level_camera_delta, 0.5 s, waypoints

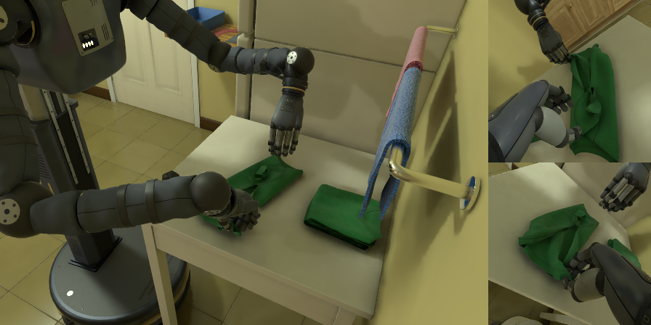R -8 588 518, 0 100 0, 47 0 88, 1, tips 16 44 121, 21 59 124, 4 61 124, -12 58 122, -28 60 109. L 109 517 747, 0 100 4, 30 -3 95, 36, tips 15 -21 124, 21 -73 125, 4 -72 125, -13 -74 122, -27 -75 110. Base. Camera 1422, 2 61 79, 100 -4 0

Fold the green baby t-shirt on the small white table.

R500502499500500500499t501506497i500495498m500498499r500500500l500500500 L506501500500504500501t500500500i500501500m500501500r500500500l500501500 B500500500
